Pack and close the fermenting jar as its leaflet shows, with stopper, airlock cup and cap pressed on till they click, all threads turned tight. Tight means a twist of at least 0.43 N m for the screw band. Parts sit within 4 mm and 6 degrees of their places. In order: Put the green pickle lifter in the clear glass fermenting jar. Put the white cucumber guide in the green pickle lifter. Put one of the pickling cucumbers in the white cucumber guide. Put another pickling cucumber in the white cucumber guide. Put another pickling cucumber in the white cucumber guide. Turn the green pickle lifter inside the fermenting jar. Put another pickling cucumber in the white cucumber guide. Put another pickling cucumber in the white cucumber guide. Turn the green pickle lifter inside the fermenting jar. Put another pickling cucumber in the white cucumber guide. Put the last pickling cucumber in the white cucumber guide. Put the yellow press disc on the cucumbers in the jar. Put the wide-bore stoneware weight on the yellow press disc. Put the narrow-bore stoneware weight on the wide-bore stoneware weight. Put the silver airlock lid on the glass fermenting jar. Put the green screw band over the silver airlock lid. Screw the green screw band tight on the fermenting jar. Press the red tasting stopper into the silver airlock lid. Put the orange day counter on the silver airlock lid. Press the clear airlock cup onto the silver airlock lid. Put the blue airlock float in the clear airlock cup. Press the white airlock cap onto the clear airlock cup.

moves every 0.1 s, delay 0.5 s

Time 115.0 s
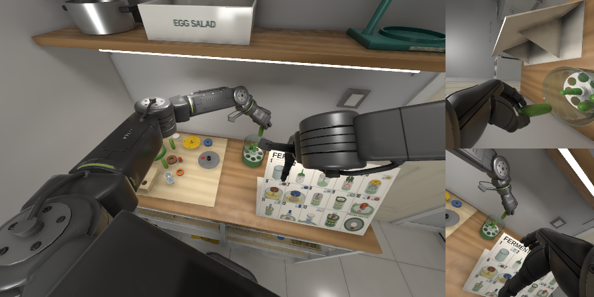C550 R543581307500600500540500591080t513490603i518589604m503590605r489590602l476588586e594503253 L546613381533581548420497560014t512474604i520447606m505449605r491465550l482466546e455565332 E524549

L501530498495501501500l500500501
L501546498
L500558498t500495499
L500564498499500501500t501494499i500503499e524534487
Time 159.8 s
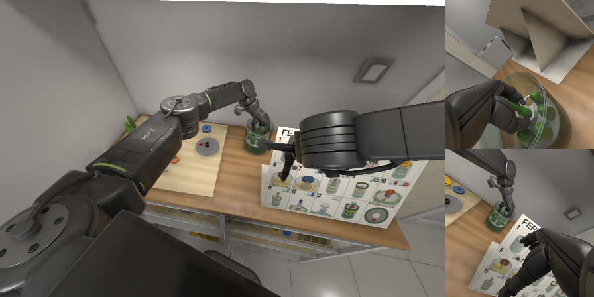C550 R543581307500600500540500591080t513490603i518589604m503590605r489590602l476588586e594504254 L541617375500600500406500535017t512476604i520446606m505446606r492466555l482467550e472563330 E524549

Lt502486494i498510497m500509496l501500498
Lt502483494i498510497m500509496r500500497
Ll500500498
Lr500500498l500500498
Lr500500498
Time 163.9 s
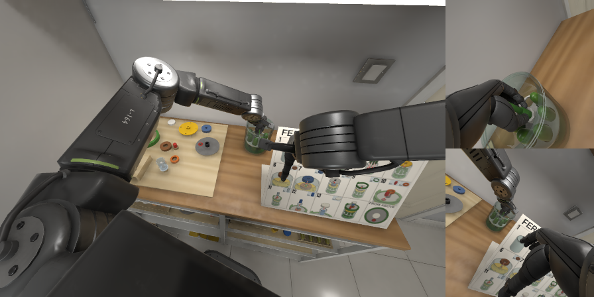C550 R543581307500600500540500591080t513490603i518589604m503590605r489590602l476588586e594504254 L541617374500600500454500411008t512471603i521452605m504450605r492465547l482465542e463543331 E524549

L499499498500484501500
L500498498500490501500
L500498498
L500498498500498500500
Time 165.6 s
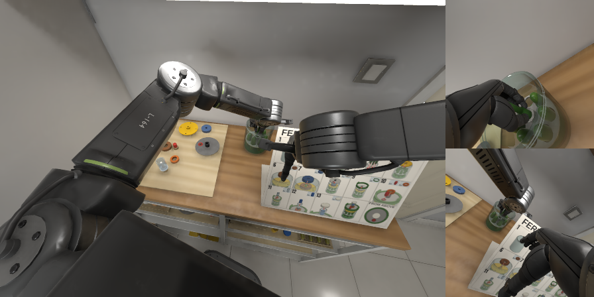C550 R543581307500600500540500591080t513490603i518589604m503590605r489590602l476588586e594504254 L541617374500600500507500400008t512471603i521452605m504450605r492465547l482465542e474544329 E524549

Lt500502500i500499500m500498500
Lt500502500i500498500
Li500497500m500497500
Lt500503500i500496499m500496499
hold
Lt500502500i500497500r500500501l500500501
Lt500502500r500501503l500501503
Li499498501m501499501r500502506l501502505
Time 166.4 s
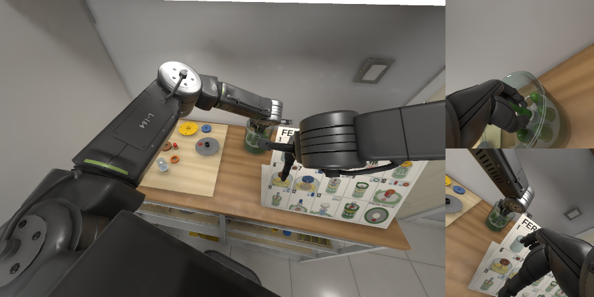C550 R543581307500600500540500591080t513490603i518589604m503590605r489590602l476588586e594504254 L541617374500600500507500400013t512474604i521449605m504448606r492465547l482465542e474544329 E524549

Lt501502501l500501503
L499493499
L499483499r500500502l500501502
L499470499r500500503l501501503e497482498
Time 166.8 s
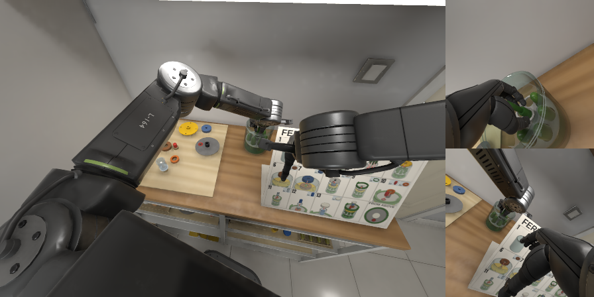C550 R543581307500600500540500591080t513490603i518589604m503590605r489590602l476588586e594504254 L541617374500600500507500400019t512476604i521445605m504444605r492465547l482465543e474544329 E524549

L499458499
L500454499
L500457499l500500501
L500468499
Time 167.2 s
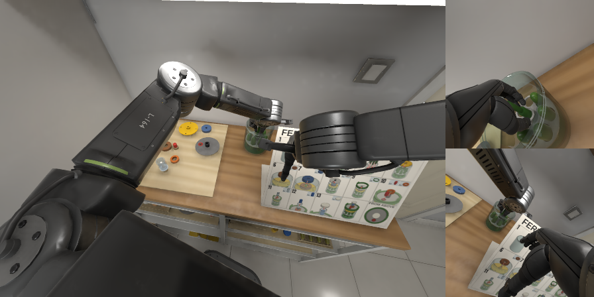C550 R543581307500600500540500591080t513490603i518589604m503590605r489590602l476588586e594504254 L541617374500600500507500400023t512478604i520443605m505443605r492467553l482466547e474544329 E524549

L500481499
L499491499
hold
hold
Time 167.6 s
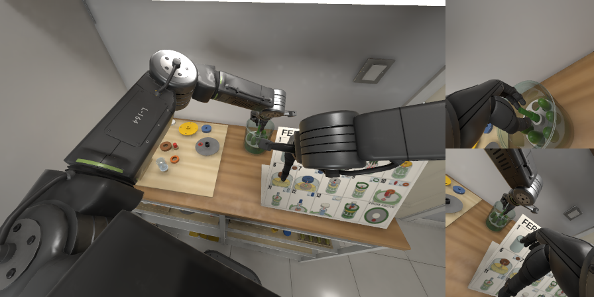C550 R543581307500600500540500591080t513490603i518589604m503590605r489590602l476588586e594504254 L541607374500600500507500400023t513479605i520443605m505443606r492467555l482467549e473538329 E524549

hold
hold
hold
hold
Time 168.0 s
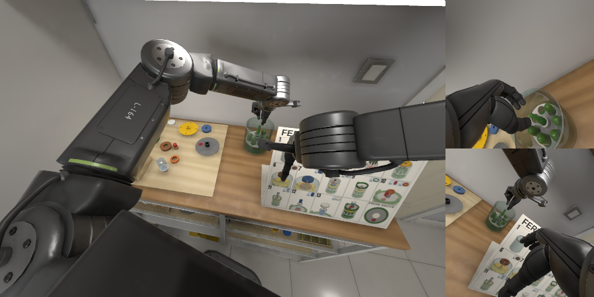C550 R543581307500600500540500591080t513490603i518589604m503590605r489590602l476588586e594504254 L541599374500600500507500400023t513479605i520443605m505443606r492467555l482467550e472534328 E524549

L500500500
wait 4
L487500500500502501500t500505500i500495500m500495500
L474501502500504503500t500508500i500492500m500492500
L456502504500507505500i500492500e463492504
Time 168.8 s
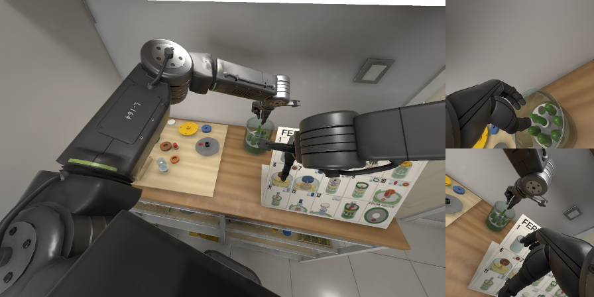C550 R543581307500600500540500591080t513490603i518589604m503590605r489590602l476588586e594504254 L541599374500600500507500400023t513479605i520443605m505443606r492467555l482467550e472534328 E524549

L443502506500510507500e453490503
L434503507500512508500
L429503507500512508500
L428504507500512509500
L428504507500512509500
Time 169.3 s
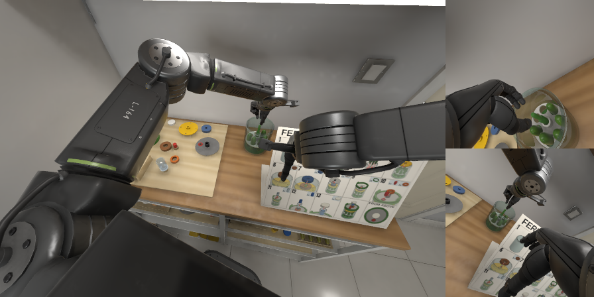C550 R543581307500600500540500591080t513490603i518589604m503590605r489590602l476588586e594504254 L537599375499600500504500400033t513484605i520438605m505437606r492467555l482467550e466534329 E524549

L428504507500512509500e438510491
L429504507500513509500e438514488
L429504507501513509500e437519484
L429504507501512509500e441519481
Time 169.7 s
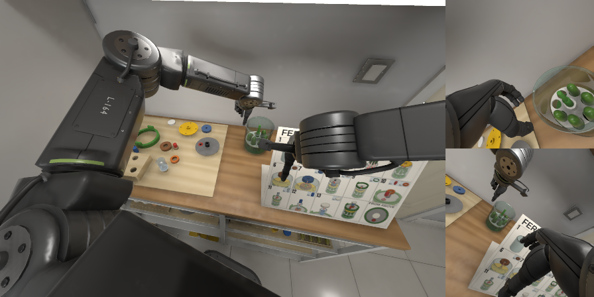C550 R543581307500600500540500591080t513490603i518589604m503590605r489590602l476588586e594504254 L517600377491600501492501400039t513486605i520435605m505435606r492467555l482467550e448531329 E524549

L429504506501512509500e441525477
L428503507502512509500e444523473
L428503507502512509500e449521471
L428504507502512508500e454518469
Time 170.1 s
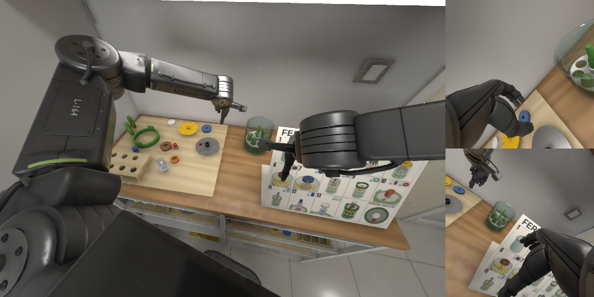C550 R543581307500600500540500591080t513490603i518589604m503590605r489590602l476588586e594504254 L498601380483599503481500402039t513486605i520435605m505435606r492467555l482467550e434533327 E524549

L429504506502512508500e457519467
L429504506503512508500e460519465
L428503506503513509500
L428502506504513509500
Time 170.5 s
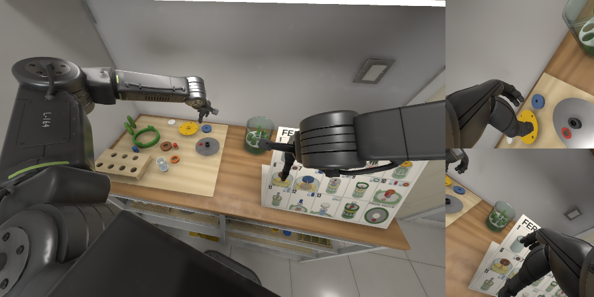C550 R543581307500600500540500591080t513490603i518589604m503590605r489590602l476588586e594504254 L476603382475597507468499405039t513486605i520435605m505435606r492467555l482467550e415540320 E524549

L428501506504512508500
L428500506504512508500
L428500506504512508500
L428500506505512508500
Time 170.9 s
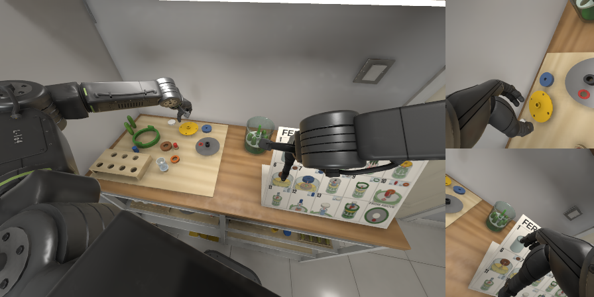C550 R543581307500600500540500591080t513490603i518589604m503590605r489590602l476588586e594504254 L453604385469594513456498410039t513486605i520435605m505435606r492467555l482467550e401546310 E524549

L428499506505512508500
L428498506505513508500
L427497506505513508500
L428498506506513508500
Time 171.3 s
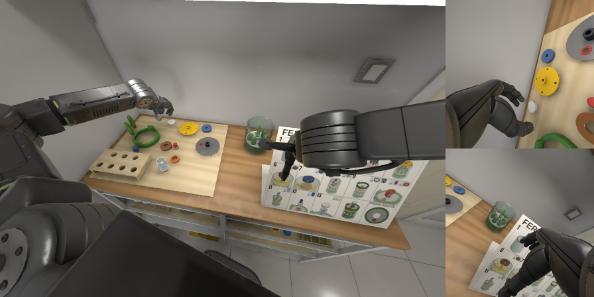C550 R543581307500600500540500591080t513490603i518589604m503590605r489590602l476588586e595504254 L428605388463590522443496418039t513486605i520435605m505435606r492467555l482467550e390552297 E524549

L429501506506512507500
L435505505506511507500
L451513504
L471519502503505504500
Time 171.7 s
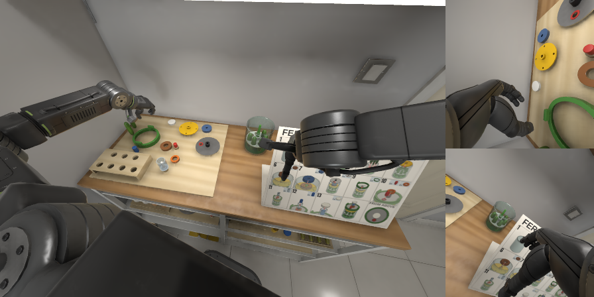C550 R543581307500600500540500591080t513490603i518589604m503590605r489590602l476588586e595504254 L406605390459586531433495426039t513486605i520435605m505435606r492467555l482467550e386555289 E524549

L487517500
hold
hold
hold
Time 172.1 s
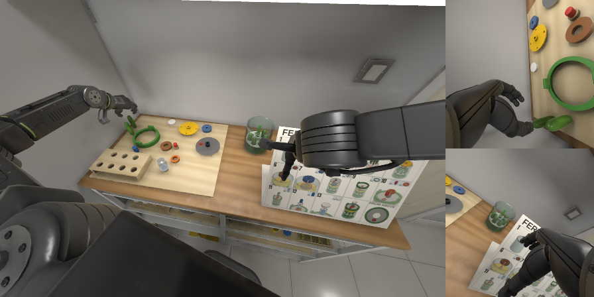C550 R543581307500600500540500591080t513490603i518589604m503590605r489590602l476588586e595504254 L385606393459581541424494435039t513486605i520435605m505435606r492467555l482467550e385556288 E524549

hold
hold
L501499499
L501501499t500495500i500503500m500503500
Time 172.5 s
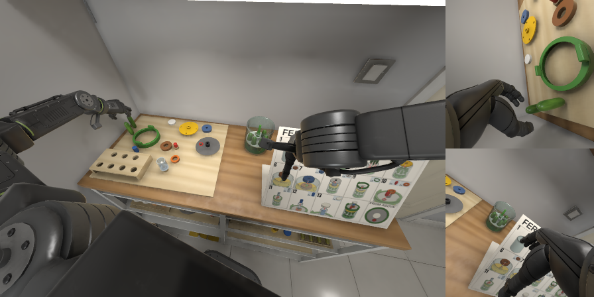C550 R543581307500600500540500591080t513490603i518589604m503590605r489590602l476588586e595504254 L380610393458580544422493437039t513486605i520435605m505435606r492467555l482467550e386556289 E524549

L502510498t500490500i500509500m500509500
L504520497t500488500i500512500m500512500
L504527496t500496499i500502499m500502499
L503529497t500493498i499503499m500503498r500500498l500499498
L502521497t500497500i500503500m500503500r499500500l500499500
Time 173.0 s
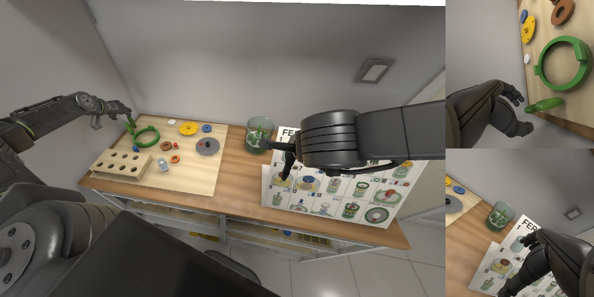C550 R543581307500600500540500591080t513490603i518589604m503590605r489590602l476588586e595504254 L380611393458579544422493437039t513486605i520435605m505435606r492467555l482467550e386556289 E524549

Lt500498500i500503500m500504500
Lt500498500i500503500m500503500r500499498l500500499
L500500498t501495498i500503499m500503499r500500497
hold
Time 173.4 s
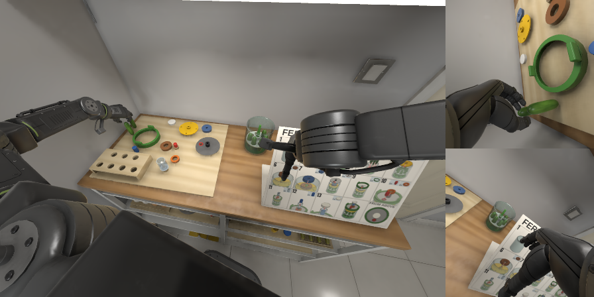C550 R543581307500600500540500591080t513490603i518589604m503590605r489590602l476588586e595504254 L381618393458579544422493437021t513476604i520443605m505443605r492467555l482467550e387556291 E524549

Lt501495499r500500498l501500498
Lr500499498
Li499503500l500500498
L501497498r500499498
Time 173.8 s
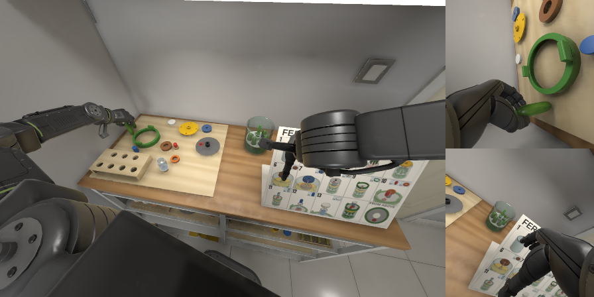C550 R543581307500600500540500591080t513490603i518589604m503590605r489590602l476588586e595504254 L381621393458579544422493437016t512475604i520445605m505447605r491466554l482467549e387556292 E524549

L501486498
L503472498
L510458498
L520451497500501500500
L538457495
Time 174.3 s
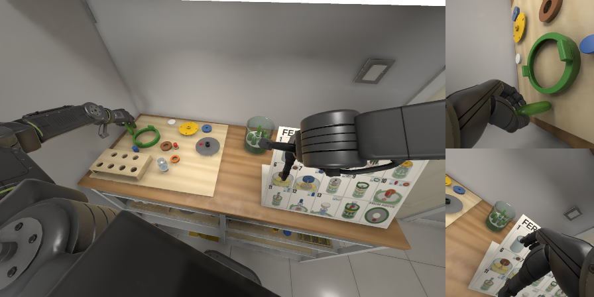C550 R543581307500600500540500591080t513490603i518589604m503590605r489590602l476588586e595504254 L380621393458579544422493437015t513474604i520446605m505447605r492466551l482467546e387556292 E524549

L554468494500502500500
L567477493500503500500
L573482493501504499500
L575484492501504499500
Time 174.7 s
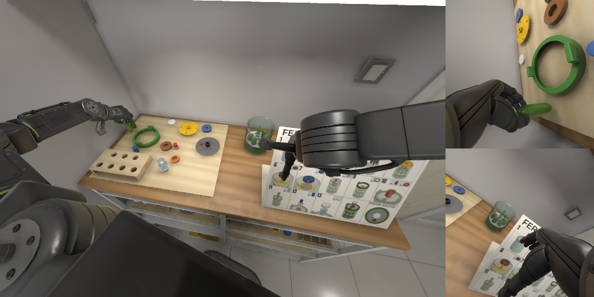C550 R543581307500600500540500591080t513490603i518589604m503590605r489590602l476588586e595504254 L382614393458580544422493438015t513474604i520446606m505447605r492465550l482467546e386556288 E524549

L575485491500504499500
L576486491500504499500
L576486491500504499500
L576487492500504499500
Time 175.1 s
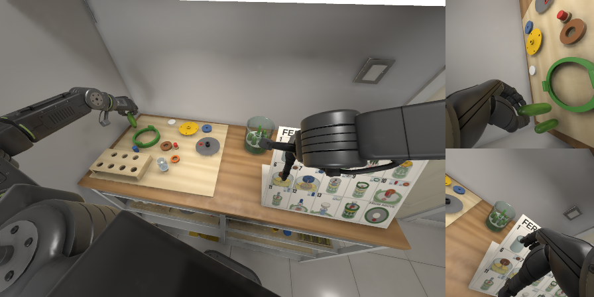C550 R543581308500600500540500591080t513490603i518589604m503590605r489590602l476588586e595504254 L395604392459580544421493439015t513474604i520445606m505447605r492465550l482467546e385556287 E524549

L576487492500504499500
L576487492500505499500
L576488491500505499500e525487533
L576488491500505499500
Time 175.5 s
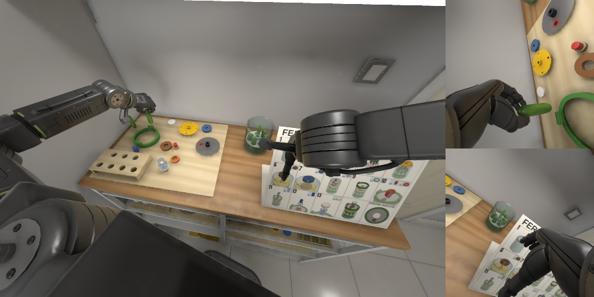C550 R543581307500600500540500591080t513490603i518589604m503590605r489590602l476588586e595504254 L418600390461580546419494442015t513474604i520445606m505447605r492465550l482467546e386555290 E524549

L576488491500504499500
L576488492500504499500t501495499i500504499m500502500l501499499
L576487492501504499500
L576486492501504499500e544485536
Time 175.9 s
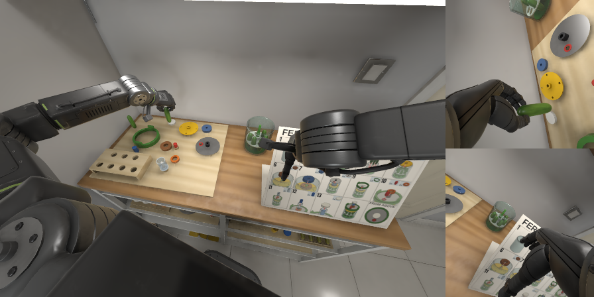C550 R543581307500600500540500591080t513490603i518589604m503590605r489590602l476588586e595504254 L441596388463580548416494446015t513474604i520445606m505447605r492465550l482467546e391552298 E524549

L575486491500504499500
L575485491500504499500
L575484491500504499500
L575483491500504499500
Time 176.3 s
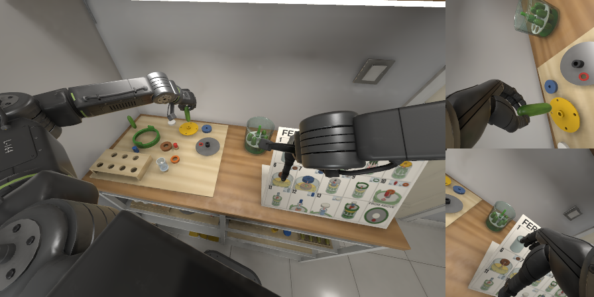C550 R543582307500600500540500591080t513490603i518589604m503590605r489590602l476588586e594504254 L467593386466580549414495450015t513474604i520446606m505447605r492465550l482466545e402548312 E524549

L575483492500504499500e558487523
L575481492501504499500e560485519
L574481492501504499500
L573484491501504499500
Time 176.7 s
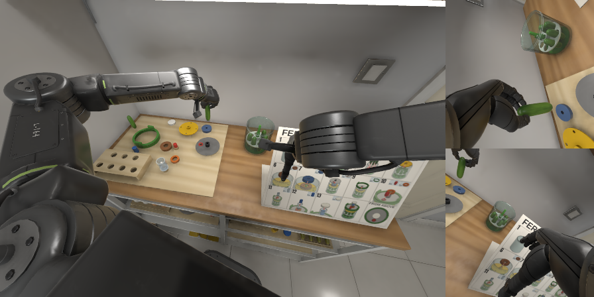C550 R543581307500600500540500591080t513490603i518589604m503590605r489590602l476588586e594504254 L490589384469581551412495453015t513474604i520446606m505447605r492465550l482466545e417543322 E524549

L568490492500504499500
L551503493
L531515495
L514516497501502499500
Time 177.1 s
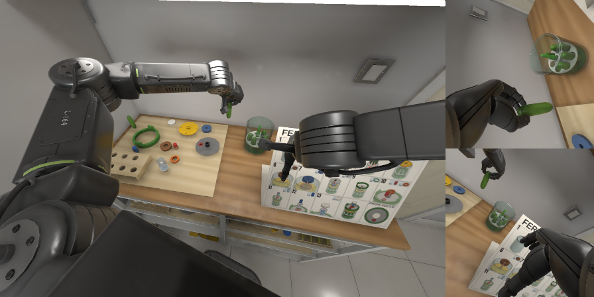C550 R543581307500600500540500591080t513490603i518589604m503590605r489590602l476588586e594504254 L513584382471581552410496457015t513474604i520446606m505447605r492465550l482466545e435539329 E524549

hold
hold
hold
hold
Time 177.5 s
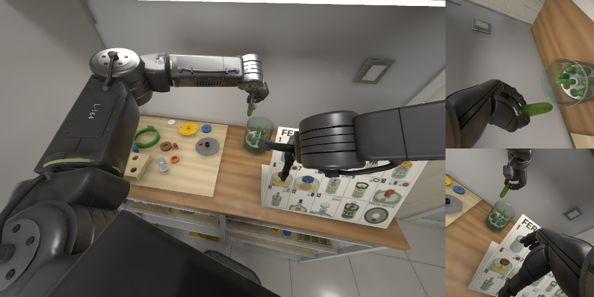C550 R543581307500600500540500591080t513490603i518589604m503590605r489590602l476588586e594504254 L531581381473581552409496460015t513474604i520446606m505447605r492465550l482466545e448538331 E524549

hold
L500511498502500499500
L500525498503500498500e501512502
L500543498503500498500e503521503
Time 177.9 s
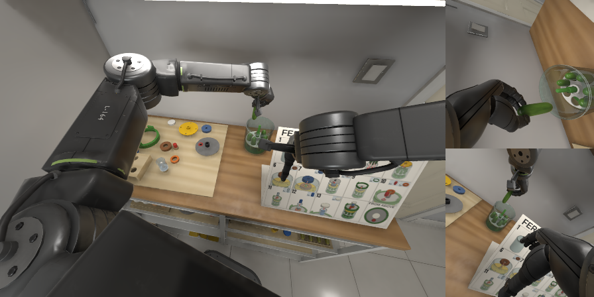C550 R543581307500600500540500591080t513490603i518589604m503590605r489590602l476588586e594504254 L535585380475581553408497461015t513474604i520446606m505447605r492465550l482466545e451540331 E524549

L499554499e504528503
L500562498501500499500e505531502
L499564498
L500556498
L500546498
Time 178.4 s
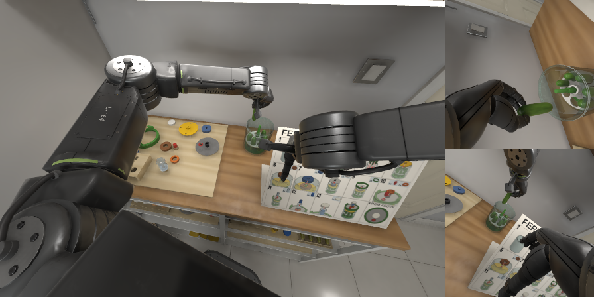C550 R543581307500600500540500591080t513490603i518589604m503590605r489590602l476588586e594504254 L535590380476580555408499461015t513474604i520446606m505447605r492465550l482466545e451543332 E524549

L500533498
L499524498
hold
hold
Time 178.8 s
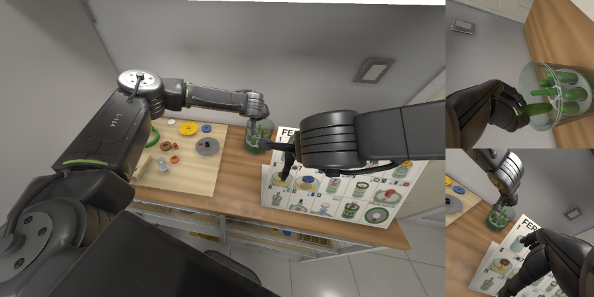C550 R543580307500600500540500591080t513490603i518589604m503590605r489590602l476588586e594503253 L535607380476580556408500461015t513474604i520446606m505447605r492465550l482466545e453552332 E524549

L500502499
hold
hold
hold
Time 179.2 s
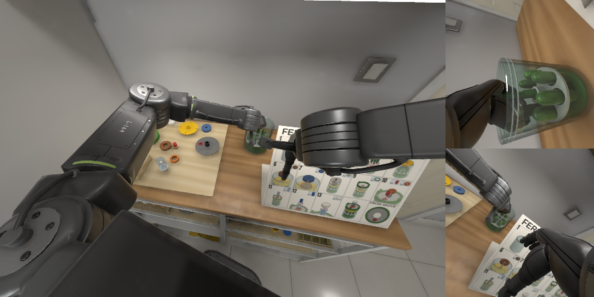C550 R543580307500600500540500591080t513490603i518589604m503590605r489590602l476588586e594503253 L535618380476580556408500461015t513474604i520446606m505447605r492465550l482466545e454557332 E524549

Lt500497499i499502499m500501499
Lt499500500i500501500m500501500
Lt500501500i500499500m500499500
Lt500502500i500498500m500498500
